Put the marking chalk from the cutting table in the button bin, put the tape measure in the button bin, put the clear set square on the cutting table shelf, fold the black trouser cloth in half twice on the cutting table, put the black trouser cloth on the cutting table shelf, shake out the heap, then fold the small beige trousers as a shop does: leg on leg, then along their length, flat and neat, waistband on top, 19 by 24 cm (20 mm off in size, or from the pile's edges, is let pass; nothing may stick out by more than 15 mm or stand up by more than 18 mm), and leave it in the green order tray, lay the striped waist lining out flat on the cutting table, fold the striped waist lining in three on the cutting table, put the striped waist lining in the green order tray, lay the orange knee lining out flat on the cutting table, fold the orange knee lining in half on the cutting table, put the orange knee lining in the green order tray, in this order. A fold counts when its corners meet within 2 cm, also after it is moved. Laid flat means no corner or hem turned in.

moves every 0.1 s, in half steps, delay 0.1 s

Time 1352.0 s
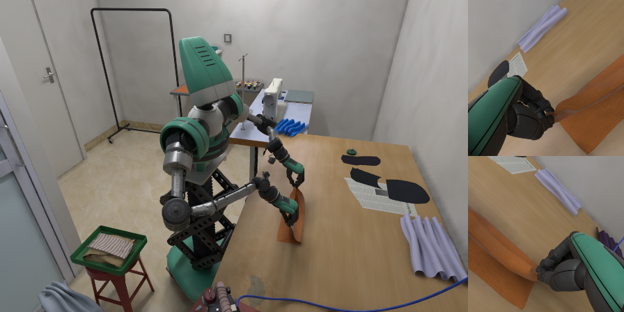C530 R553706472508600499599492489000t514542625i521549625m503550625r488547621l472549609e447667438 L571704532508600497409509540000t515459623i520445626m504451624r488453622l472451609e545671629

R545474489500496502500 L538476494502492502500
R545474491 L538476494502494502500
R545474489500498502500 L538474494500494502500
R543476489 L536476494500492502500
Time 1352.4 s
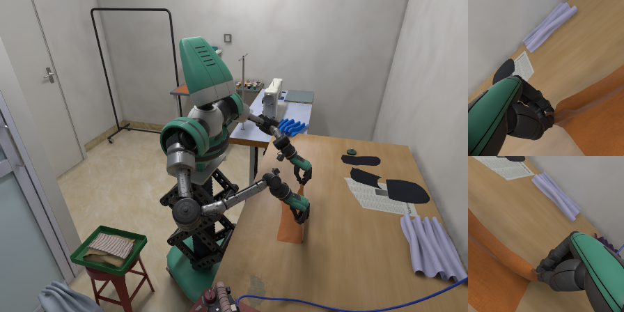C530 R563701470507600499599493491000t514542625i521549625m503550625r488547621l472549609e456668439 L579699531507600498407507536000t515459623i520445626m504451624r488453622l472451609e547669625

R535480492500498500500 L530480495
R526484495500498500500 L520486496500496500500
L510490499
L502496500500498500500
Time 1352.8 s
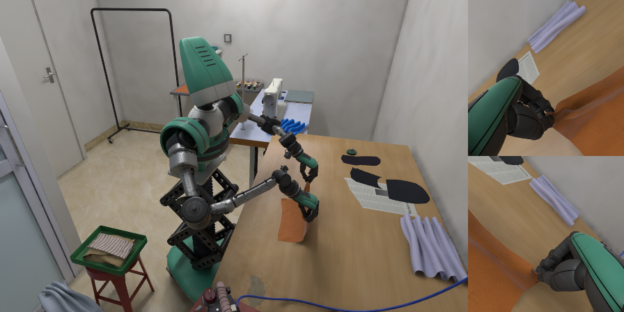C530 R570697468506600500600494492000t514542625i521549625m503550625r488547621l472549609e464668441 L585695529506600498405506532000t515459623i520445626m504451624r488453622l472451609e549668622

R500500500
hold
hold
hold
hold
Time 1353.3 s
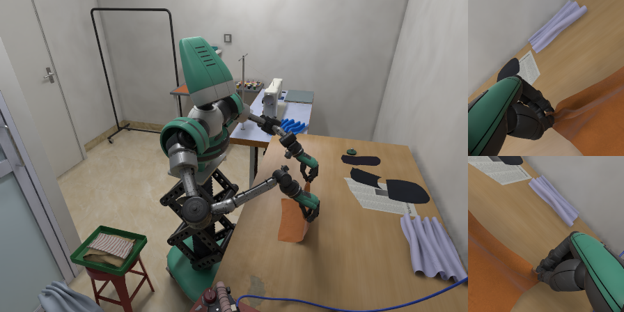C530 R570697468506600500600494492000t514542625i521549625m503550625r488547621l472549609e464668441 L585695529506600498405506531000t515459623i520445626m504451624r488453622l472451609e549668621

R508502499500500502500 L508502499
R520508496 L520508498500500502500
R535514492500500502500 L532514497500498504500
R545518489500500504500 L538518494502498504500
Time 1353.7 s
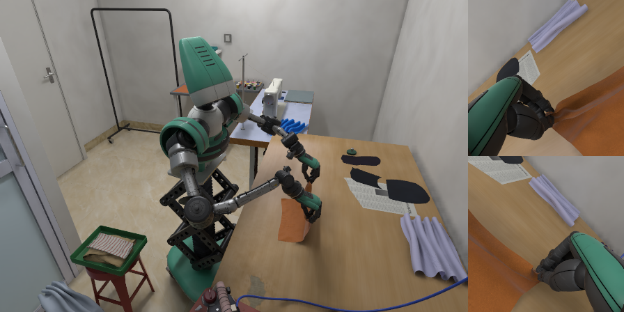C530 R572698467505600500600495492000t514542625i521549625m503550625r488547621l472549609e466668442 L587696529504600499405505531000t515459623i520445626m504451624r488453622l472451609e549668621

R547518491 L542518494502498504500
R547518491500500502500 L542518494500496502500e506494485
R547518491500500504500 L542518494500496502500
R547518491 L540520494500498502500
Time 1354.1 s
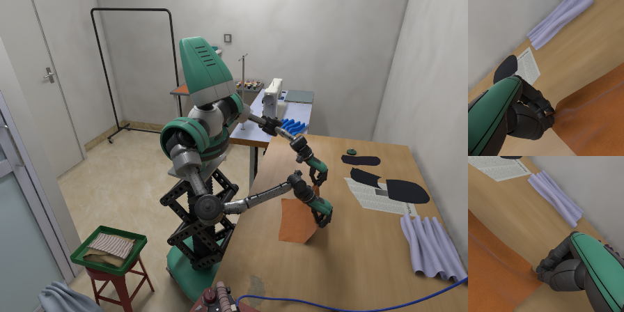C530 R583702465502600500600498492000t514542625i521549625m503550625r488547621l472549609e475669446 L596700528502600500404502529000t515459623i520445626m504451624r488453622l472451609e550667618

R543524491 L540526496
R539530492498500500500 L540530496500500500500
R537532492 L538532494
R537534492 L536534494
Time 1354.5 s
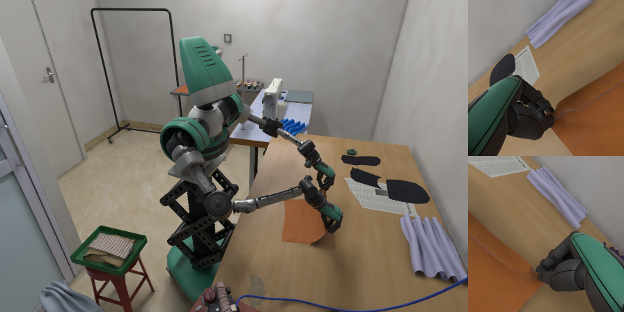C530 R592708463500600500600500492000t514542625i521549625m503550625r488547621l472549609e483669451 L605706526500600500404500529000t515459623i520445626m504451624r488453622l472451609e551667614

R538536494 L536534494
R538534494 L538534494
R538534494 L538534494
R538534494 L538534496
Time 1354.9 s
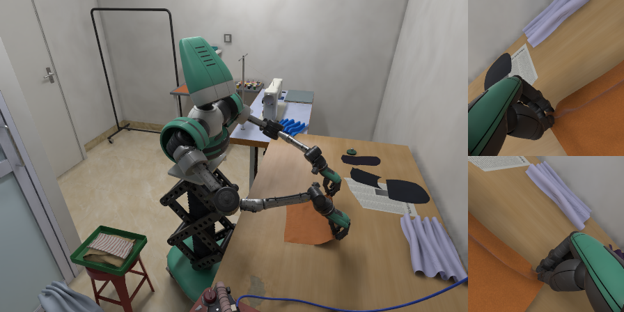C530 R600715461500600500600500492000t514542625i521549625m503550625r488547621l472549609e490668457 L613713525500600500404500529000t515459623i520445626m504451624r488453622l472451609e551668609

R540532494 L538532494
R538530494 L538530494
R532526495 L530524495
R522518496 L522518498
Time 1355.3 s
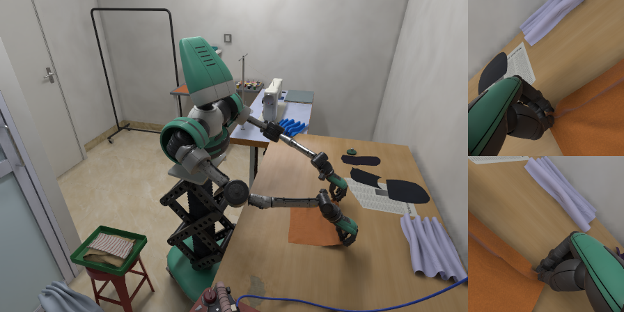C530 R608722460500600500600500492000t514542625i521549625m503550625r488547621l472549609e499666465 L621721524500600500404500529000t515459623i520445626m504451624r488453622l472451609e551669603

R512508499 L510508499
L502502498
hold
hold
hold
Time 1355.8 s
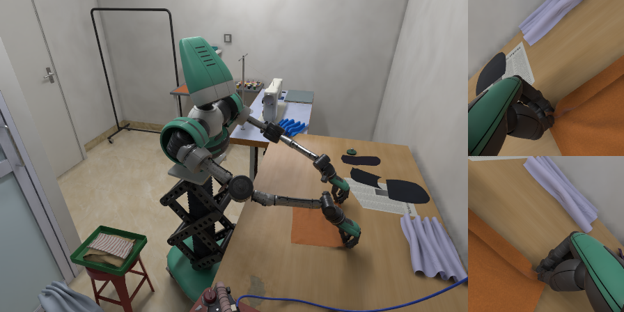C530 R610724459500600500600500492000t514542625i521549625m503550625r488547621l472549609e503664470 L623722523501600500404501529000t515459623i520445626m504451624r488453622l472451609e551669601

R492492501500500498500 L492492503
R484482502500500496500 L484482504500500496500
R474472503501502494500 L476472505497500494500
R468466505501500492500e453516451 L468466505497500492500e502498536
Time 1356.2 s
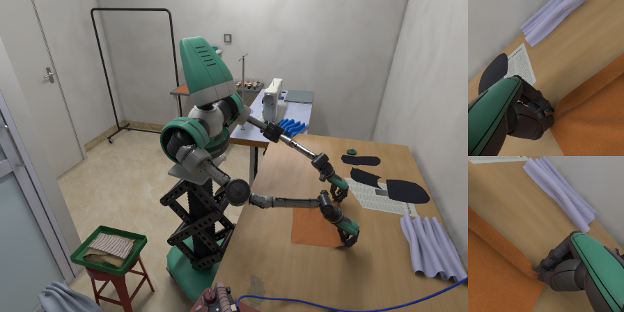C530 R608722460502600499600498492000t514542625i521549625m503550625r488547621l472549609e500666466 L621720524503600500404503529000t515459623i520445626m504451624r488453622l472451609e551669603

R462466506499500492500 L464464506497500492500
R462466506499500492500 L464466506499500492500
R462468506501500492500 L462468506497500492500
R460468506501500490500 L463468508497500492500
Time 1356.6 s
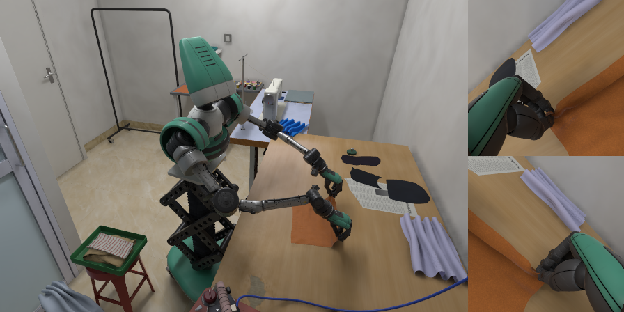C530 R602716461508600499599492492000t514542625i521549625m503550625r488547621l472549609e489669457 L615714525508600498404508528000t515459623i520445626m504451624r488453622l472451609e550669610

R460468506499500490500 L461470508497500492500
R460468506499500492500 L460470506497500492500
R458472506501500492500 L461474508497500490500
R456478507501500490500 L459476508497500490500
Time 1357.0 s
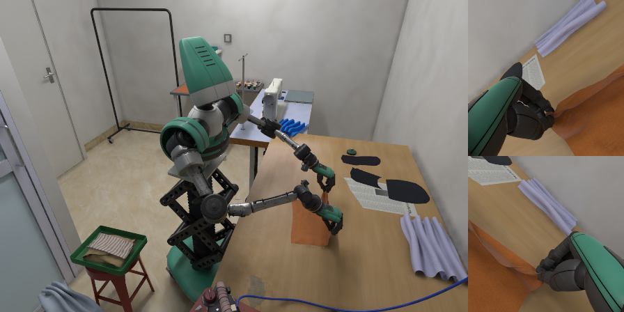C530 R593708463516599498598484492000t514542625i521549625m503550625r488547621l472549609e479671450 L606706526515599495405516528000t515459623i520445626m504451624r488453622l472451609e549670617

R454488507499500488500 L453486509497500488500e493502525
R452494507499500486500 L450494507497500486500
R451500509500498484500 L450498507497500486500
R451500509500498484500 L451500509497500486500
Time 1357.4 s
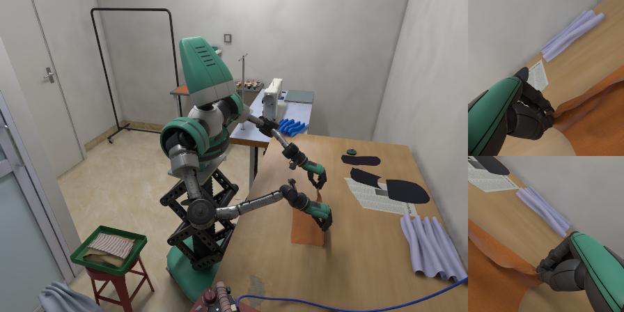C530 R583706464526597498596474492000t514542625i521549625m503550625r488547621l472549609e467673445 L596704528525597493407526527000t515459623i520445626m504451624r488453622l472451609e547671622

R452510507499500486500 L453510509497500486500
R456522507499500486500e443504492 L457524509497500486500
R461528508500500484500e445506496 L458530506496500484500
R461528508501500486500 L460528506496500484500
